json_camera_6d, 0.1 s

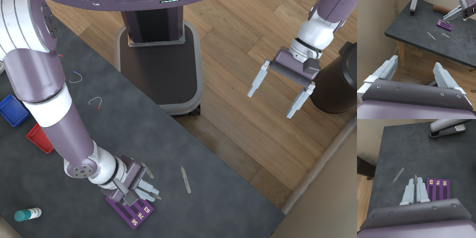R -69 181 786, 55 47 69, -51 84 -17, 9. L 223 -42 772, -39 78 49, -87 -49 9, 94. Camera 882, 0 -20 -98
{"right": {"position": [-0.069, 0.181, 0.786], "rotation": [0.661, 0.262, -0.703, -0.512, 0.842, -0.168], "gripper": 0.009}, "left": {"position": [0.223, -0.042, 0.772], "rotation": [-0.312, 0.389, -0.867, -0.867, -0.489, 0.092], "gripper": 0.094}}

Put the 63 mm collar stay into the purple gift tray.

{"right": {"position": [-0.099, 0.190, 0.791], "rotation": [0.596, 0.355, -0.721, -0.634, 0.759, -0.150], "gripper": 0.009}, "left": {"position": [0.223, -0.043, 0.772], "rotation": [-0.313, 0.388, -0.867, -0.867, -0.489, 0.094], "gripper": 0.094}}
